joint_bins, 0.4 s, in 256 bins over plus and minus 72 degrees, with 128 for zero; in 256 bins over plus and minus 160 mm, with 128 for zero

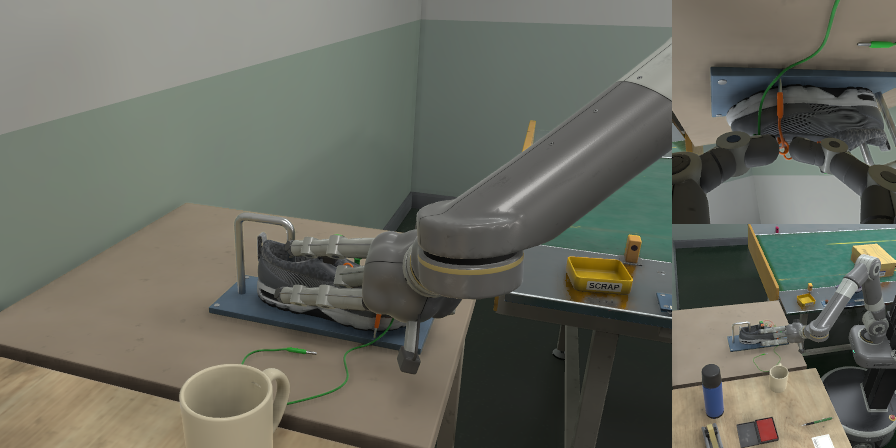R joints -4 17 39 111 -95 87 23, 594 138 75, 57 -56 -60, 80 54 26, 7, tips 0 -16 157, 30 125 157, 0 14 160, -30 125 157. Torso joints 539. Camera 279 761 452, 49 -79 -37, -85 -53 1

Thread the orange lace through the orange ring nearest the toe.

128 130 127 129 126 127 130 16 128 127 128 128 128 128 128 128 128 128 128 128 128
